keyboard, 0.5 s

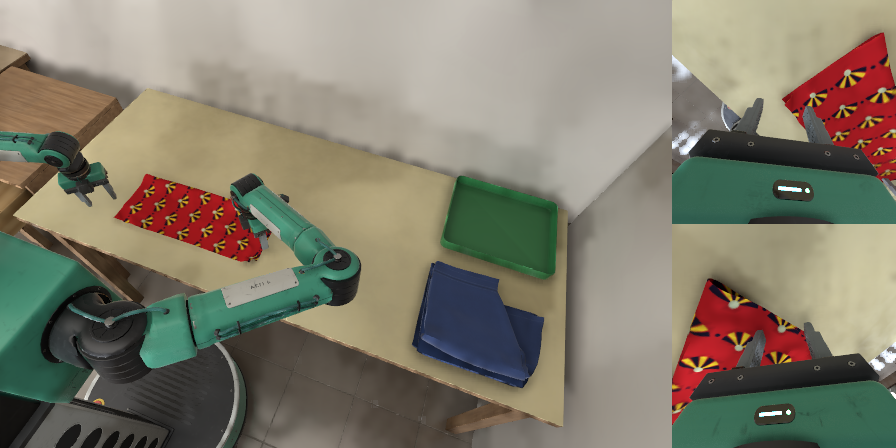R -196 984 588, 5 99 -12, 43 -13 -89, 58. L -685 922 680, 1 100 0, 91 -1 42, 60. Base. Camera 1006, 3 84 55, 100 -4 0

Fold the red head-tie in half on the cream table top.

R> a11 r23 s12 i5 q11 j3 x16
